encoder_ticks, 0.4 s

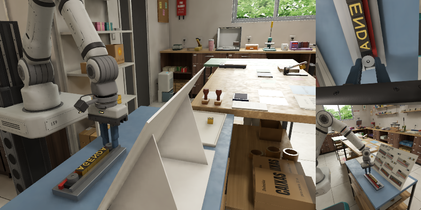R joints 14 31 113 0 36 76, 532 -119 45, 0 0 -100, -100 0 0, 25. Torso joints 492. Base. Camera 956 -589 364, -45 83 -31, 88 47 -3
2209,2402,3333,2048,2457,2910,25,492,0,0,2048

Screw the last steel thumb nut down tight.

2209,2407,3323,2054,2464,3260,30,492,0,0,2048
